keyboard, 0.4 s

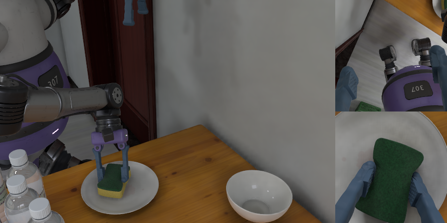R -148 620 715, 8 85 -51, -99 14 8, 44. L -90 274 983, 0 100 0, -27 0 -96, 100. Camera 654, -1 51 86, 100 1 0

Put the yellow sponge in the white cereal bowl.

R> d4 s10 x1
